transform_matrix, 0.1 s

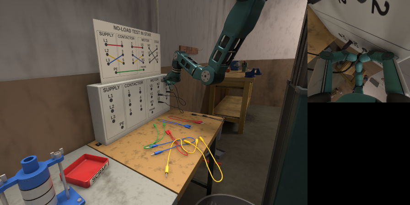R 551 -263 216, 60 -54 -59, 29 -54 79, 9, tips 0 -14 136, 9 5 135, -12 7 136. Base. Camera 45 667 381, 55 -79 -27, -82 -57 -4
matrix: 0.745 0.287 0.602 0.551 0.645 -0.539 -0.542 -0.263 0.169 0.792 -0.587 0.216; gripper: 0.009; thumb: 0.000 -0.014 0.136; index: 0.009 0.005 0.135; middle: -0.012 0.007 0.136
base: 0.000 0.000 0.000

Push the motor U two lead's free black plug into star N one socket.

matrix: 0.740 0.292 0.607 0.552 0.651 -0.537 -0.536 -0.264 0.169 0.792 -0.587 0.216; gripper: 0.000; thumb: 0.000 -0.007 0.131; index: 0.007 0.001 0.133; middle: -0.005 -0.001 0.130
